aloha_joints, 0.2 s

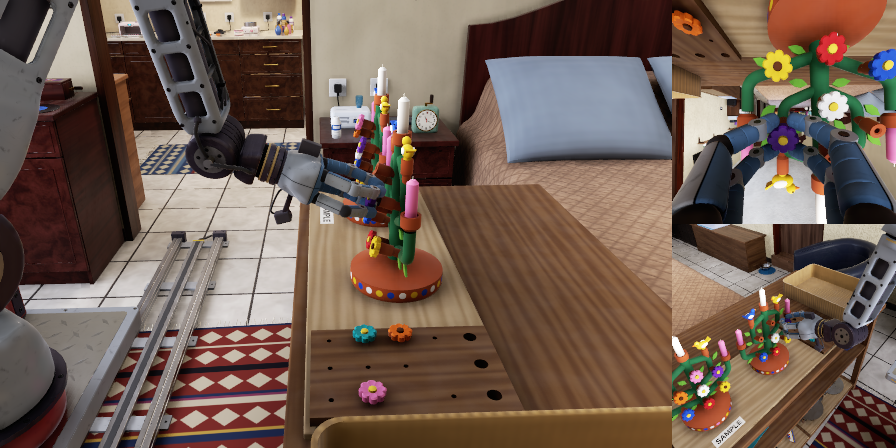R joints -58 30 133 65 -61 -108, 734 338 195, 93 0 -36, -1 100 -2, 7, tips 19 -12 145, 18 11 145, -18 11 145, -18 -13 145. Torso joints 386. Base. Camera 652 -433 512, 3 90 -42, 100 -4 -1
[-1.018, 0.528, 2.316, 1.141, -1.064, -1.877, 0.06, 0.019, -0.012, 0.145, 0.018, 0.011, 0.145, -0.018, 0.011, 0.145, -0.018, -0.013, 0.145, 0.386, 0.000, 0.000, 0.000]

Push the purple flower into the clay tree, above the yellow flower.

[-1.007, 0.536, 2.308, 1.130, -1.059, -1.875, 0.00, 0.018, -0.003, 0.141, 0.018, -0.004, 0.138, -0.018, -0.002, 0.139, -0.018, 0.003, 0.138, 0.386, 0.000, 0.000, 0.000]
